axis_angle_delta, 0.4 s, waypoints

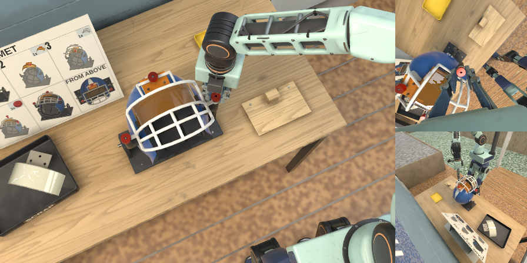R 496 204 1011, 1 0 -100, -51 -86 -1, 24. Base. Camera 115 367 1976, 30 -9 -95, -29 -96 0

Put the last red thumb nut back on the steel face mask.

position: 0.0 0.0 -0.7; rotation: 0.02 0.02 -1.00 7.0; gripper: 0.0
base: 0.0 0.0 0.0
